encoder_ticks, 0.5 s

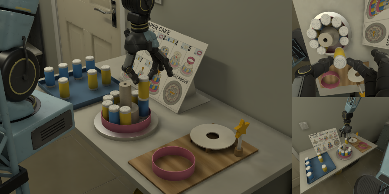R joints -7 24 -14 125 9 29 11, 586 -56 212, 5 -3 -100, 91 -42 6, 34, tips 0 -31 176, 30 94 176, 0 27 177, -30 95 176. Torso joints 595. Base. Camera -499 -827 839, 72 51 -47, 57 -82 0
1968,2316,1887,3474,2146,2375,2179,34,0,-31,176,30,94,176,0,27,177,-30,95,176,595,0,0,2048

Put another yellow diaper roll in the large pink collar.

1963,2343,1888,3467,2145,2364,2187,19,0,-24,174,30,94,176,0,17,174,-30,95,176,595,0,0,2048
